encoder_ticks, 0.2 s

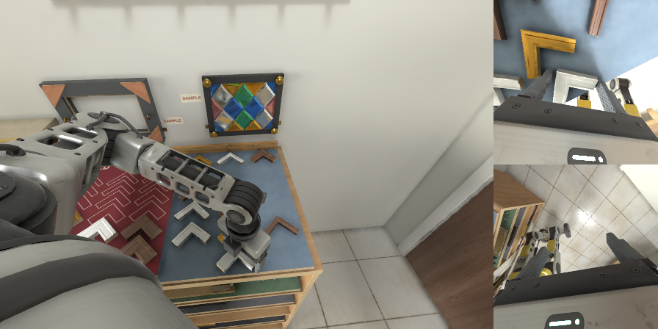R joints 29 110 -7 125 -62 98 -150, 273 -374 360, 0 0 -100, 0 -100 0, 110. L joints 57 54 -94 125 55 -77 70, 293 186 30, 0 0 -100, -11 -99 0, 85. Torso joints 427. Base. Head 35 43. Camera 108 48 546, 60 42 -68, 57 -82 0
2378,3303,1968,3466,1344,3164,344,110,2698,2661,973,3472,2679,1171,2845,85,427,0,0,2048,2447,2536

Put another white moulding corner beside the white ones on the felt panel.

2378,3303,1968,3466,1344,3164,344,110,2698,2661,973,3472,2679,1171,2845,61,427,0,0,2048,2446,2536
